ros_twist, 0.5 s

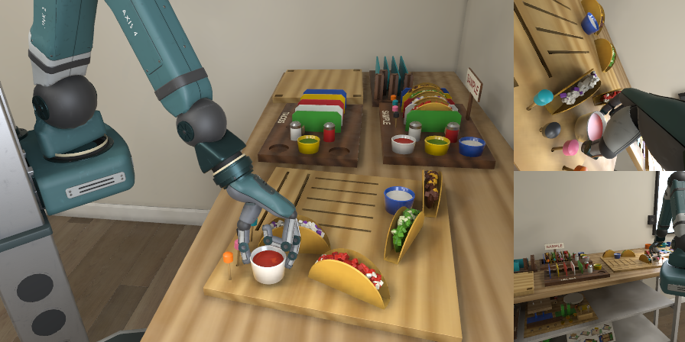R 229 -438 54, -28 -20 -94, 74 -67 -7, 33, tips 15 14 124, 15 80 126, 7 43 69. Base. Camera -62 -893 495, 47 75 -46, 83 -55 -6

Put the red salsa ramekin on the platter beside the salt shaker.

twist: {linear: {x: 0.000, y: 0.001, z: 0.060}, angular: {x: 0.00, y: 0.00, z: 0.00}}
gripper: {position: 0.018}
thumb: {thumb_x: 0.000, thumb_y: 0.000, thumb_z: 0.000}
index: {index_x: 0.000, index_y: 0.000, index_z: 0.000}
middle: {middle_x: 0.000, middle_y: 0.000, middle_z: -0.008}
cmd_vel: {linear: {x: 0.000, y: 0.000}, angular: {z: 0.000}}
